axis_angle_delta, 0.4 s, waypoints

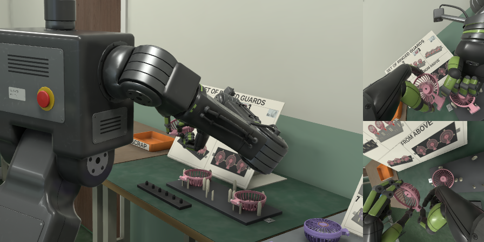R 517 18 172, -8 98 -16, 45 -10 -89, 0, tips 18 35 107, 19 55 107, 7 45 63, -10 43 56, -22 42 51. L 568 37 193, 28 -14 -95, -87 39 -31, 83, tips 12 2 125, 23 -96 126, 6 -96 125, -10 -43 56, -22 -42 51. Base. Camera -744 -795 555, 82 52 -22, 54 -84 3

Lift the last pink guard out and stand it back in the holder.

right position: -0.2 1.6 -0.3; rotation: 0.62 -0.29 -0.73 7.5; gripper: 0.1; thumb: 0.0 1.0 -0.5; index: 0.1 -0.7 -0.3; middle: 0.0 -0.1 0.1; ring: 0.0 -0.1 0.0; little: 0.0 0.0 0.0
left position: 0.0 -0.1 0.0; rotation: -0.69 0.04 0.72 0.2; gripper: 6.8; thumb: 0.6 -3.5 -0.1; index: -0.1 1.6 0.2; middle: 0.0 1.9 -0.1; ring: 0.0 0.0 0.0; little: 0.1 0.1 0.1
base: 0.0 0.0 0.0
